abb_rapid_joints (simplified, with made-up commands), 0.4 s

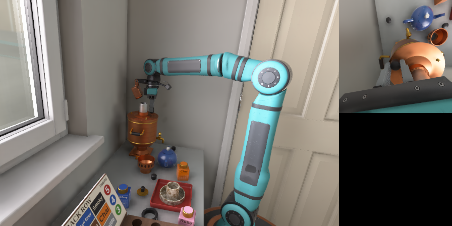R joints 0 -5 103 0 82 -35, 606 1 241, 0 0 -100, -58 81 0, 25. Camera -66 806 558, 54 -79 -30, -81 -58 8
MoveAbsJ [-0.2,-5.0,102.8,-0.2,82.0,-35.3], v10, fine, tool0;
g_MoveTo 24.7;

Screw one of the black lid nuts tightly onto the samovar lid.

MoveAbsJ [-0.2,-5.0,103.0,-0.1,82.0,11.7], v10, fine, tool0;
g_MoveTo 0.0;
